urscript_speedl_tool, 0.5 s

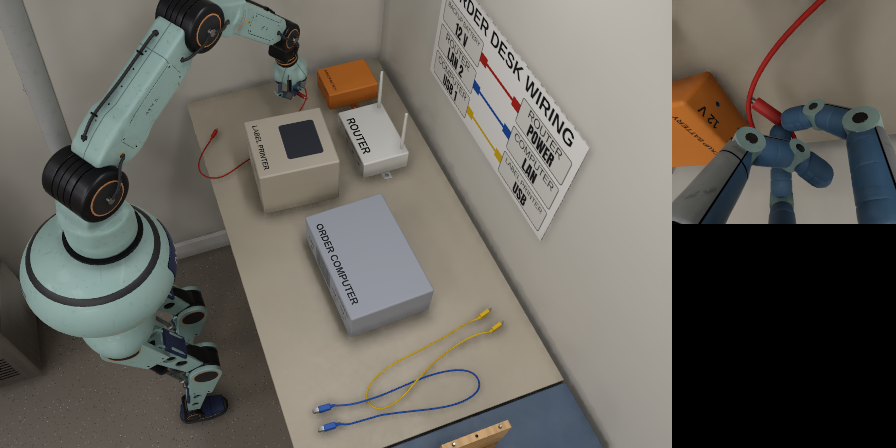R -104 1238 1281, 10 98 20, -88 -1 47, 14, tips 0 28 101, 8 1 135, -8 1 135. Base. Camera 1308, 1 83 56, 100 -1 0

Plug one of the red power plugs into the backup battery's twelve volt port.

speedl(in_tool([-0.030, -0.019, 0.025, 0.22, 0.09, -1.15]), a=5)
rq_move(255)
set_thumb([0.000, 0.000, 0.000])
set_index([0.000, 0.000, 0.000])
set_middle([0.000, 0.000, 0.000])
set_base([0.000, 0.000, 0.000])
